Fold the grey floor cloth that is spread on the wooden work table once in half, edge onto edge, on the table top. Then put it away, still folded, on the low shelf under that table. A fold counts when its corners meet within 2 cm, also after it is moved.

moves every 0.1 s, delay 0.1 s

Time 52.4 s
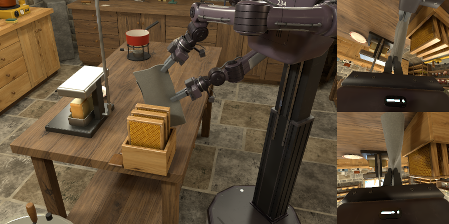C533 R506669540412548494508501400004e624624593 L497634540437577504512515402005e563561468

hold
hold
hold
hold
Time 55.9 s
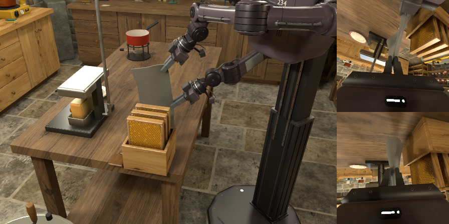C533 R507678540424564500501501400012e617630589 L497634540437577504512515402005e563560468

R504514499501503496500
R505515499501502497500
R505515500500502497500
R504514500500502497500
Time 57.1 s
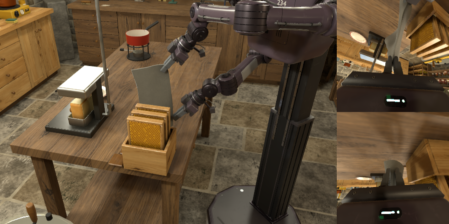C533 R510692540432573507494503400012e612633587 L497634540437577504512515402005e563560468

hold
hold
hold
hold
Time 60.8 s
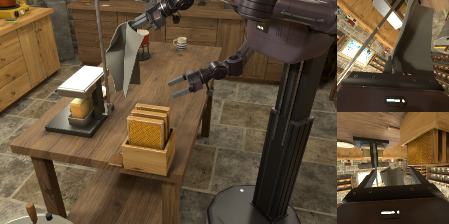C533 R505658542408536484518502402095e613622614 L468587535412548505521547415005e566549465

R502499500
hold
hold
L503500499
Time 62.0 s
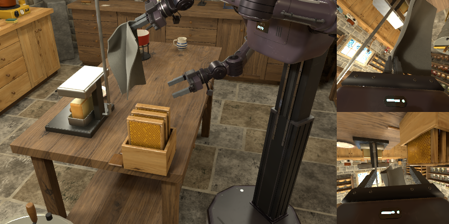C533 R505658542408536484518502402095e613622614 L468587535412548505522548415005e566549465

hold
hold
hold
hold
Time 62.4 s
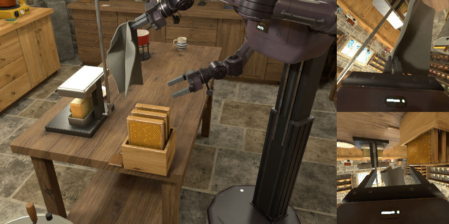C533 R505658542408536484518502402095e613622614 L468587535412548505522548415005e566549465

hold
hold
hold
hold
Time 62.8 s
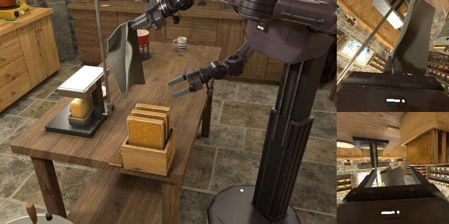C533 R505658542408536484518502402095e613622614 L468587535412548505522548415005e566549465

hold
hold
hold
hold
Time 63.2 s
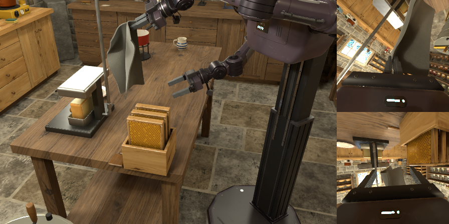C533 R505658542408536484518502402095e613622614 L468587535412548505522548415005e566549465

hold
hold
hold
hold
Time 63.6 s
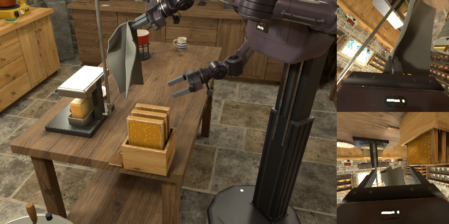C533 R505658542408536484518502402095e613622614 L468587535412548505522548415005e566549465

hold
hold
hold
hold
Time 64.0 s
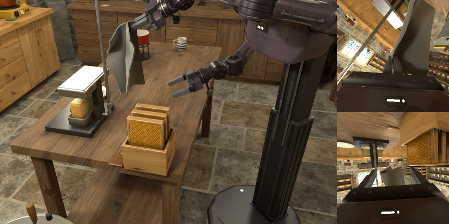C533 R505658542408536484518502402095e613622614 L468587535412548505522548415005e566549465

hold
hold
hold
hold
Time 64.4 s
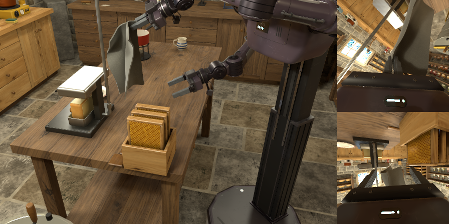C533 R505658542408536484518502402095e613622614 L468587535412548505522548415005e566549465

hold
hold
hold
hold
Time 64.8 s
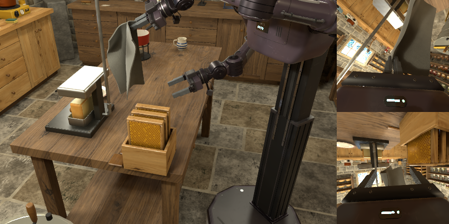C533 R505658542408536484518502402095e613622614 L468587535412548505522548415005e566549465

hold
hold
hold
hold
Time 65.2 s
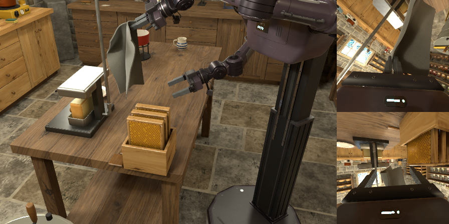C533 R505658542408536484518502402095e613622614 L468587535412548505522548415005e566549465

hold
hold
hold
hold
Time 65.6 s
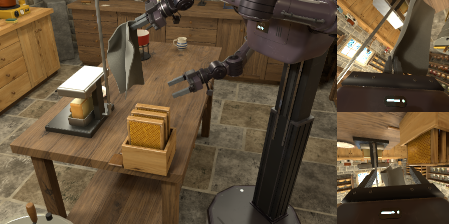C533 R505658542408536484518502402095e613622614 L468587535412548505522548415005e566549465

hold
hold
hold
hold
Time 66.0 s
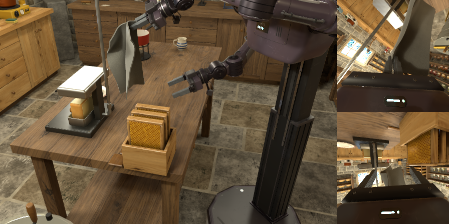C533 R505658542408536484518502402095e613622614 L468587535412548505522548415005e566549465

hold
hold
R497496500500501500500
R492493501500503499493
R485490503500505497500
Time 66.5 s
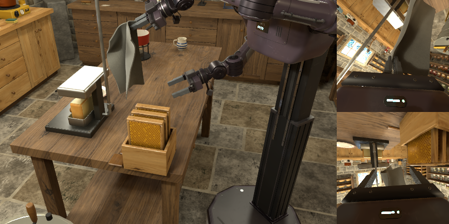C533 R505658543408536484518502402095e613622613 L468587535412548505522548415005e566549465

R479486504500507496488
R476483503500508495500
R474482504499508495494
R473482504499508495500e477521467
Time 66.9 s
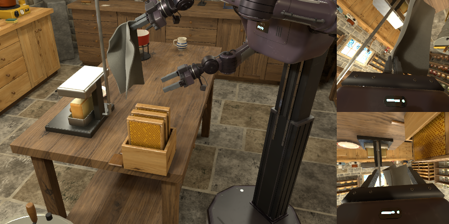C533 R494651544409542494507501400077e608631601 L468587535412548505522548415005e566549465

R474483505500508495500
R476486504501508496500
R478489503501508496500
R481494501501507497500
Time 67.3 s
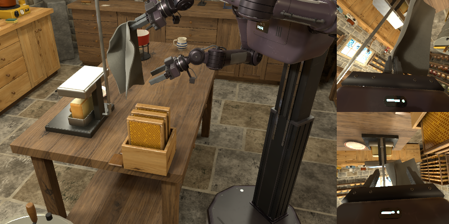C533 R482645546413548505495501400077e597638584 L468587535412548505522548415005e566549465

R483497500502506497497
R485498501502506498500
R486499502502505498500
R490499501502504499500
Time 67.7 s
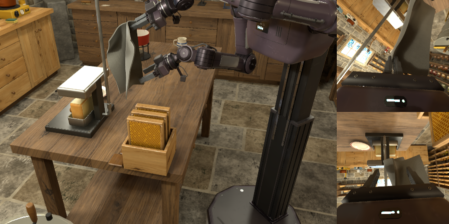C533 R474644546415551514486504401077e590640575 L468587534412548505522548415005e566549465

R494498500
R499499500500501500500 L503499500
hold
R502499500
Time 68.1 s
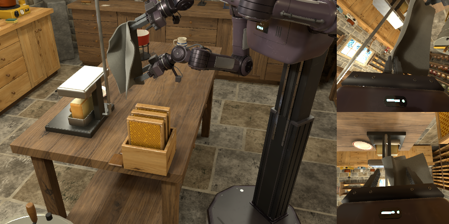C533 R470644547417552518482505402074e585640571 L468587535412548505522548415005e566549465

hold
hold
hold
hold
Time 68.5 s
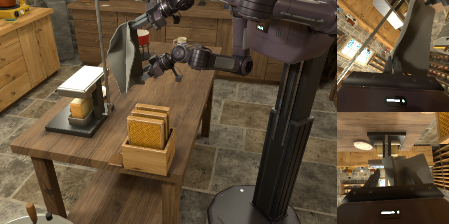C533 R471644547417552518482505402074e585640571 L468587535412548505522548415005e566549465

hold
hold
hold
hold
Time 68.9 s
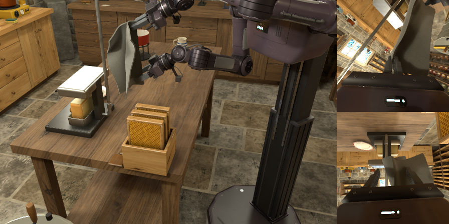C533 R471644547417552518482505402074e585640571 L468587535412548505522548415005e566549465

hold
R502499500501500500460
R502499500501500500460
R501499499500500500460
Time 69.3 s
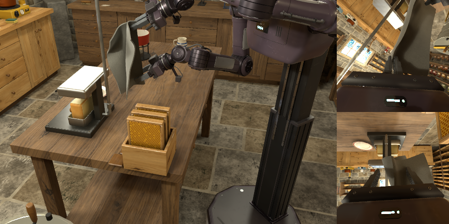C533 R471644547417552518482506402074e585640571 L468587535412548505522548415005e566549465

R501499499500500500460
R502499500500500500460
R502499500500500500460
R502499500500500500490
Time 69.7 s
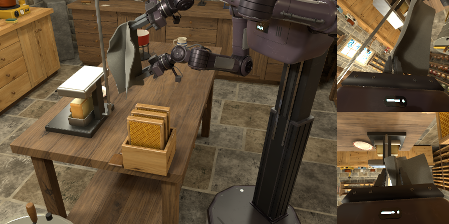C533 R471644547417552518482506402034e585640571 L468587535412548505522548415005e566549465

R502499499500500500472
hold
hold
hold
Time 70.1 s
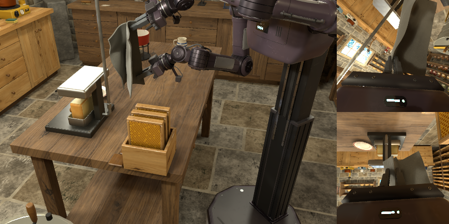C533 R471644547417553518482506402023e585640571 L468587535412548505522548415005e566549465

hold
hold
hold
hold
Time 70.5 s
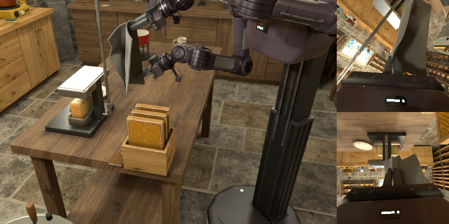C533 R471644547417553518482506402005e585640570 L468587535412548505522548415005e566549465

hold
hold
hold
hold
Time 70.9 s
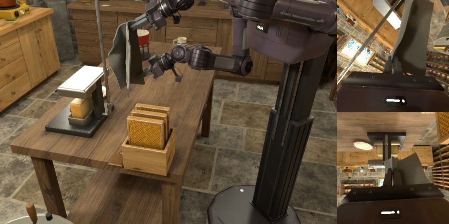C533 R471644547417553518482506402005e585640571 L468587535412548505522548415005e566549465

hold
hold
hold
hold
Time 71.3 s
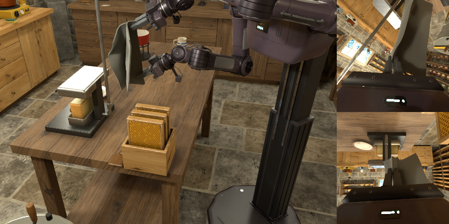C533 R471644547417553518482506402005e585640571 L468587535412548505522548415005e566549465

hold
hold
hold
hold
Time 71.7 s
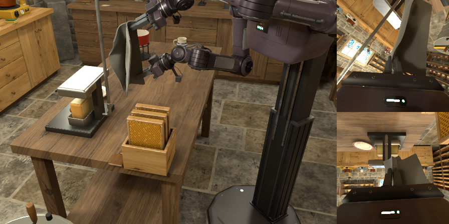C533 R471644547417553518482506402005e585640571 L468587535412548505522548415005e566549465

hold
hold
hold
hold
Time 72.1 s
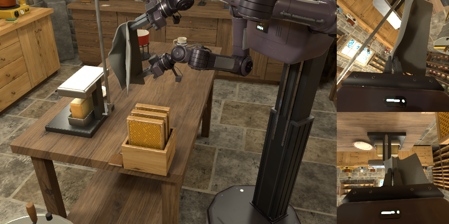C533 R471644547417553518482506402005e585640571 L468587535412548505522548415005e566549465

hold
hold
hold
hold
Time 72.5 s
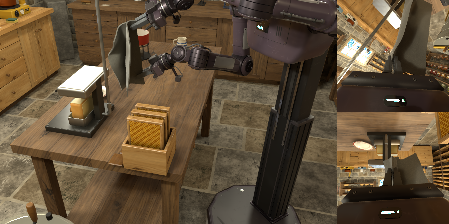C533 R471644547417553518482506402005e585640571 L468587535412548505522548415005e566549465

hold
hold
hold
hold
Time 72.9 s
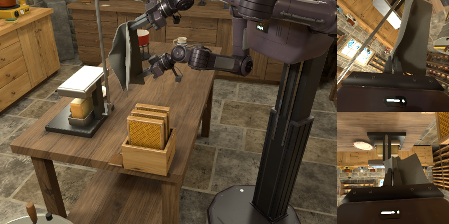C533 R471644547417553518482506402005e585640571 L468587535412548505522548415005e566549465

hold
hold
hold
hold
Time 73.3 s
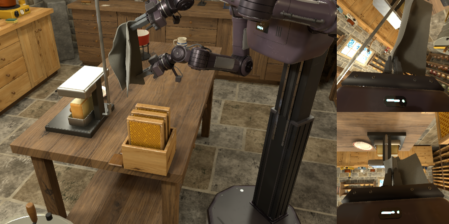C533 R471644547417553518482506402005e585640571 L468587535412548505522548415005e566549465

hold
R504501505502500499500 L503503501502500500500
R508505511505499498500 L505508503504500498500
R513511519508497496500 L507517505506500496500e499508498
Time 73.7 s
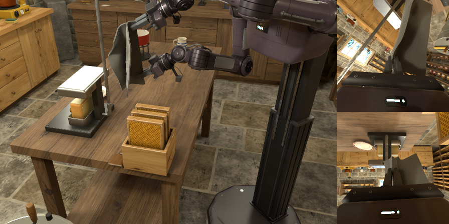C533 R471645548417553519483508402005e586640572 L469589535413548505522549416005e565550464

R517515527511496495500 L510524507508501495500
R520518532513496494500 L511528509510501494500
R522519533515496493500 L511529509511501492500
R522519534515496492500 L511530508511501492500
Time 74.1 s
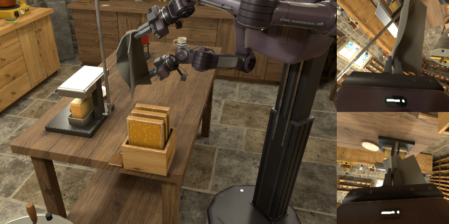C533 R477651559420556523489523403005e592640581 L471598538416554512525556421005e565555463

R521518534515496493500e513493529 L512531508511500493500
R521516534516495493500e512491530 L513532510511501493500
R521515535516495492500 L513533512511502493500
R521514535515495491500 L513533512512501493500
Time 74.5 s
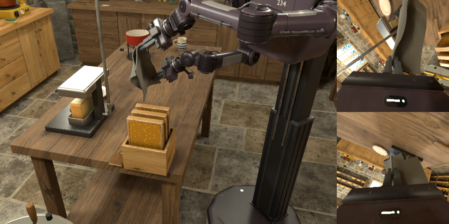C533 R486660574425558531499546411005e599636594 L476613543423560523531565431005e565565460

R521513534515495491500 L514533513512501493500
R521512534516496492500 L515534513512502493500
R521511534516496492500 L515534513512502493500
R520510533516495491500 L515534514512502494500
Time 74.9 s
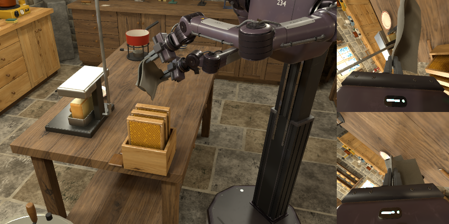C533 R495666590430560539513564425005e606630605 L481628549431563536537573443005e567576457

R519509533516495491500 L516534515512503495500e506524499
R520509532515495491500 L517534516512503495500e507524500
R519508531515495491500 L517534516512502495500e508526502
R519508531515495491500 L518534517512502496500
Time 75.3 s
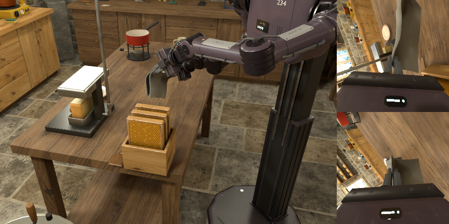C533 R503670605435559548528577443005e610623615 L488644556439561550542579455005e569587457

R519507530514496491500 L518534518511503496500
R518506528514496492500e502487514 L519533519511503496500
R517506527514496492500e500488514 L519531519511502496500
R517507526512497492500 L519530519511500496500
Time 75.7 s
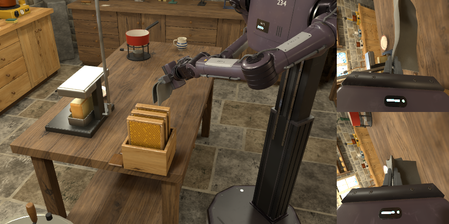C533 R512674620439555557543583466005e613615623 L496662565446555564547583469005e575602461

R517507525511498494500 L518528519510499496500
R516506522510498495500 L518526518509499496500
R514505519509498495500 L517523516508498496500
R511503515506499497500 L513517511506498497500
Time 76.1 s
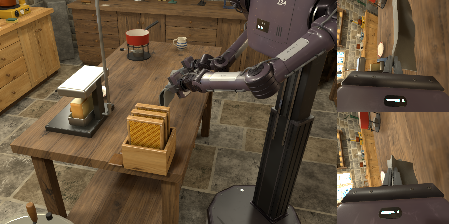C533 R518677629441551563551583480005e614611625 L503673573448549570551583480005e579610466

R507501509504499498500 L508510507504499498500
R503500504 L504505502
R502500501
hold
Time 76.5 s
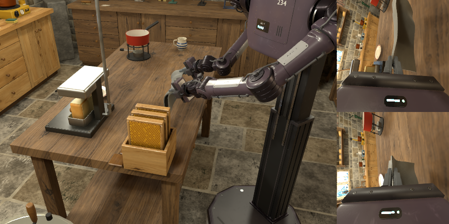C533 R520679634442550565555582486005e615609627 L506678578449546573554583486005e582615470

hold
hold
hold
hold
